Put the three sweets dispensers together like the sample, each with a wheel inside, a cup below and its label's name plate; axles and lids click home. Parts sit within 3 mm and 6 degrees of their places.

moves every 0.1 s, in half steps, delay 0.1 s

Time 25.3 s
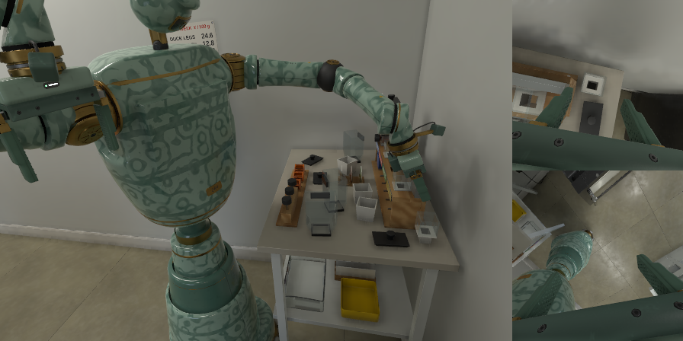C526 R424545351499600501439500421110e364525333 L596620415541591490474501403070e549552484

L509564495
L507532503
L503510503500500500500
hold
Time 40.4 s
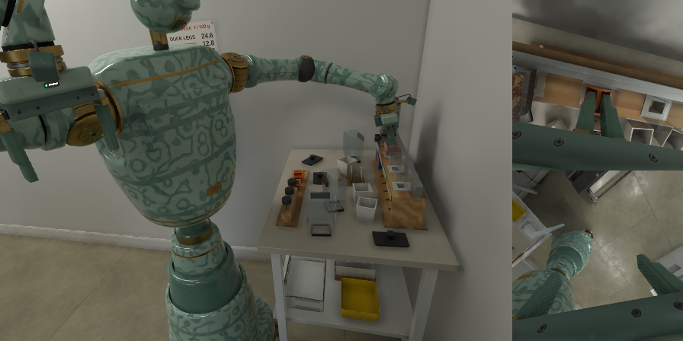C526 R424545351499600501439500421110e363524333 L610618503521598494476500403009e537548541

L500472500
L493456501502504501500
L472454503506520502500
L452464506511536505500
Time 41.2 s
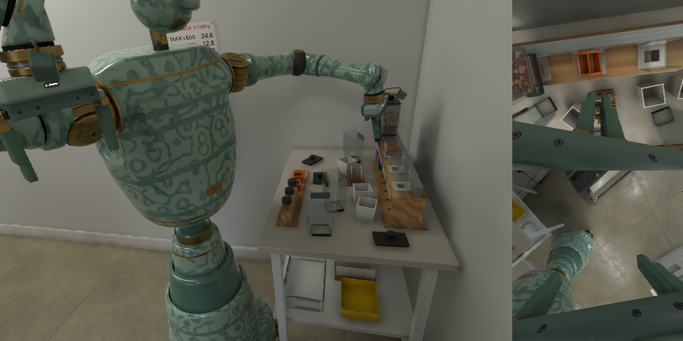C526 R424545351499600501439500421110e363524333 L593610505514599500435509425009e531542550

L436518507516564513500
L439518506515564515500
L441518505513564516500
L443518506511566515500
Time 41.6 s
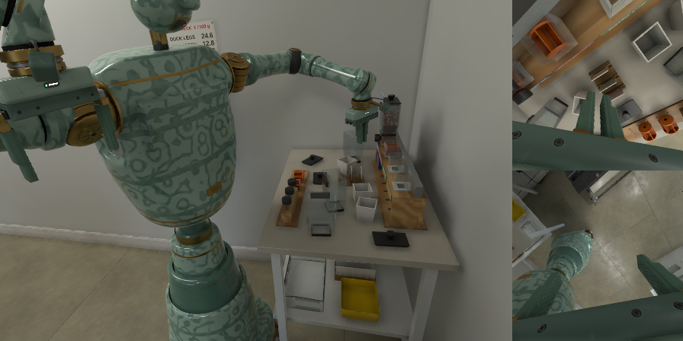C526 R424545351499600501439500421110e363524333 L579614506505600507406507465009e528541553

L445516507510566517500
L443516506509566519500
L443514506507564520500
L445514507507564520500
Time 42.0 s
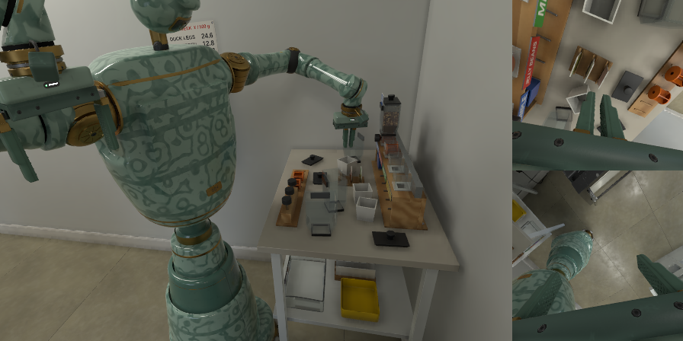C526 R424545351499600501439500421110e363524333 L567617508496599513401495514009e527541554

L444516509506566522500
L445516507503564523500
L443516506501564522500
L444514504499564523500
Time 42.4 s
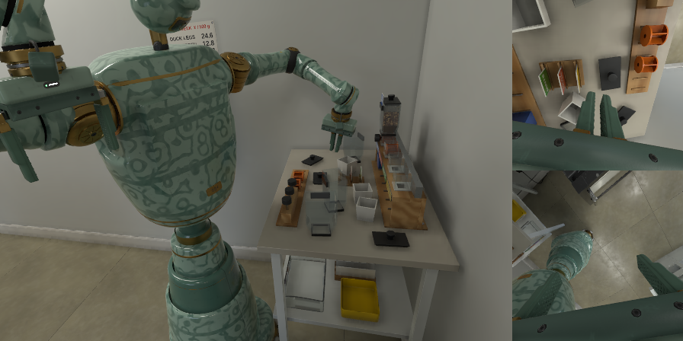C526 R424545351499600501439500421110e363524333 L555621509488597519422479559009e526541555

L443514506498564525500
L443516506498562525500
L439518506497560527500
L439518506495558528500
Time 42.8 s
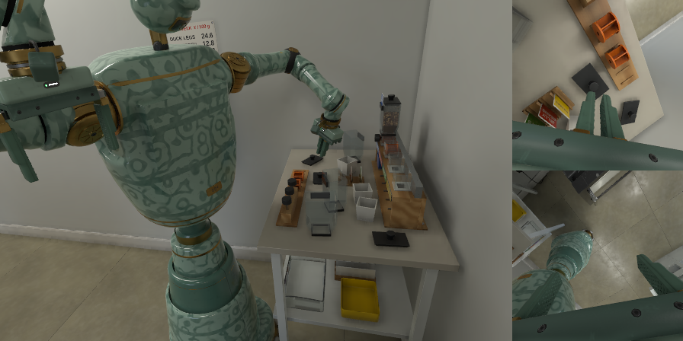C526 R424545351499600501439500421110e363524333 L542624510480595526463468587009e526541555

L438522508495558528500
L435528509493556527500
L434534511491552527500
L441538512492544523500
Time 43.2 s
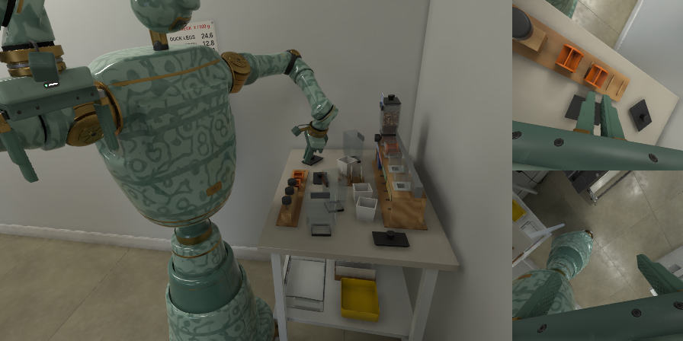C526 R424545351499600501439500421110e363524333 L528630512472591531509471595009e526543555

L460538511496528515500
L479534508497514507500
L491518505
hold
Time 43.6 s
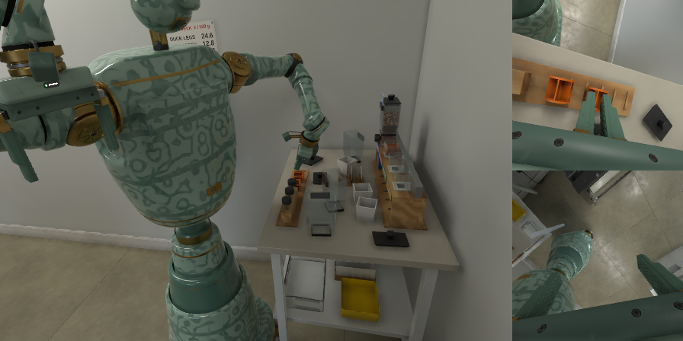C526 R424545351499600501439500421110e363524333 L523637514470590533524474593009e527546554

hold
hold
L506508502502504501500
L509516504502508501500
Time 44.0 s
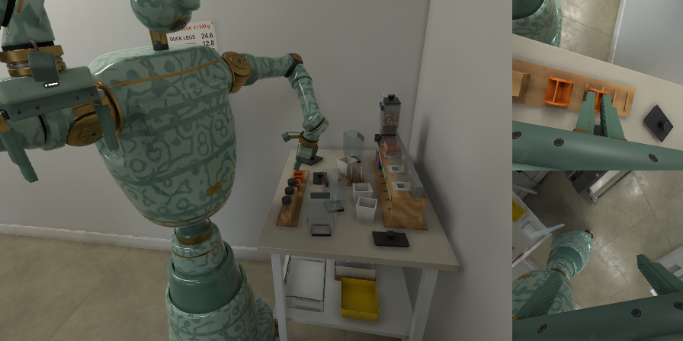C526 R424545351499600501439500421110e363524333 L523638515470590533525474593009e527546554

L507524505
L505528509500502500500
L503524508
L500518504
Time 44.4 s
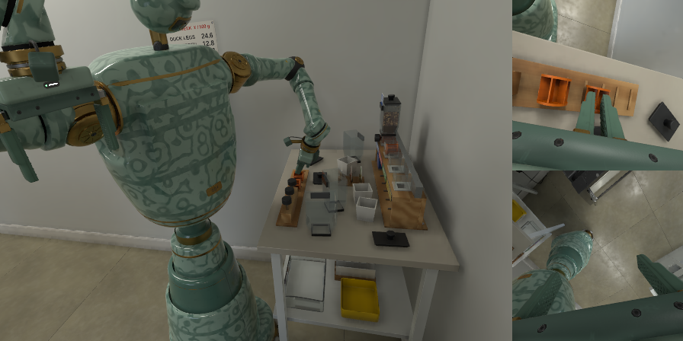C526 R424545351499600501439500421110e363524333 L524643516471589534528474592009e528549552

hold
L500502500
hold
hold
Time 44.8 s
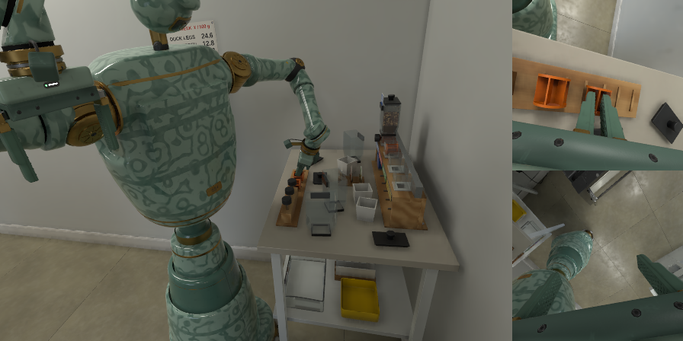C526 R424545351499600501439500421110e363524333 L524644516471589534528474592009e528550552

hold
L499498502500500500491
hold
L500500500
hold
